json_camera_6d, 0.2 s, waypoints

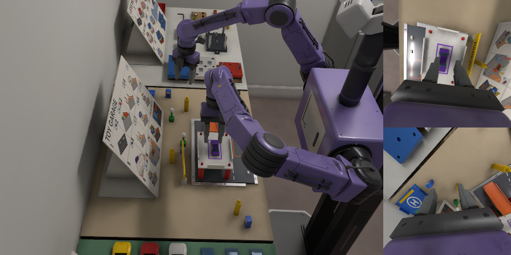R -27 -196 1547, -6 72 69, 87 38 -32, 52. L 71 36 1307, -6 87 50, -100 -4 -5, 36. Base. Camera 1058, 6 -72 -69
{"right": {"position": [-0.027, -0.196, 1.547], "rotation": [0.491, -0.580, 0.649, 0.869, 0.378, -0.319], "gripper": 0.052}, "left": {"position": [0.071, 0.036, 1.307], "rotation": [0.028, 0.497, -0.867, -0.998, -0.037, -0.054], "gripper": 0.036}, "base": [0.000, 0.000, 0.000]}

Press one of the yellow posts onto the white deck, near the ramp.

{"right": {"position": [-0.027, -0.196, 1.547], "rotation": [0.491, -0.581, 0.649, 0.869, 0.378, -0.320], "gripper": 0.052}, "left": {"position": [0.017, 0.015, 1.287], "rotation": [0.021, 0.586, -0.810, -0.998, -0.031, -0.048], "gripper": 0.036}, "base": [0.000, 0.000, 0.000]}
